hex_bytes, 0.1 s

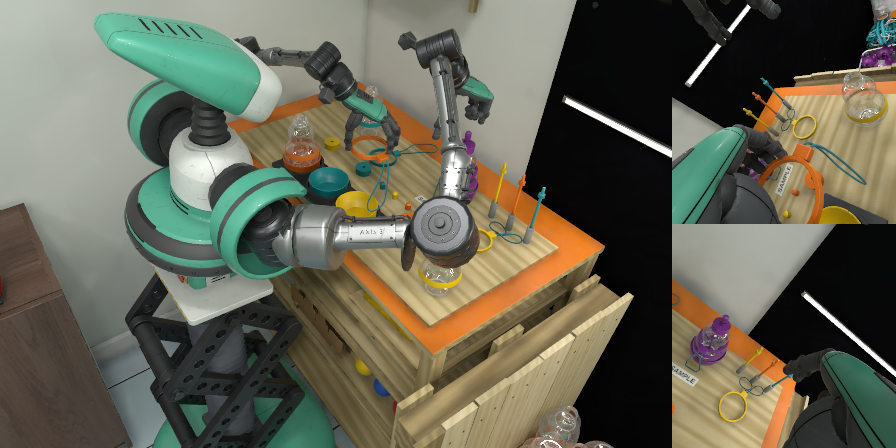R 260 604 990, 0 100 0, 81 -1 58, 96, tips 15 -12 123, 23 106 124, 6 106 125, -10 40 67, -22 39 60. L 88 714 1072, 2 100 -1, -99 2 10, 78, tips 15 -1 125, 21 -92 126, 4 -95 125, -13 -92 121, -28 -91 108. Base. Camera 1848, 1 66 75, 100 -2 0

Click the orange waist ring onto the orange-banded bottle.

8008008008008008000008008008008008008008008008008008008008008008007378EF8247FC7FF96055C800800800800800800800800800800800800800800800800800800
